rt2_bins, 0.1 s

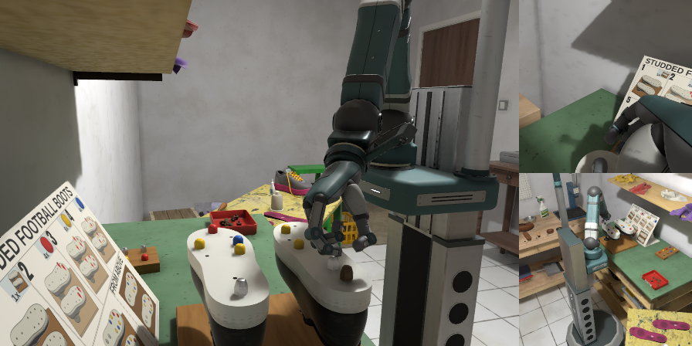R 416 474 213, -11 51 -85, 96 28 5, 12, tips 18 28 106, 18 66 108, 6 43 74. Base. Camera 638 882 409, -24 -95 -19, -97 24 1

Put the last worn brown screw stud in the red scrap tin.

0 128 128 125 135 132 122 224 128 128 128 128 128 128 128 128 128 128 128 128
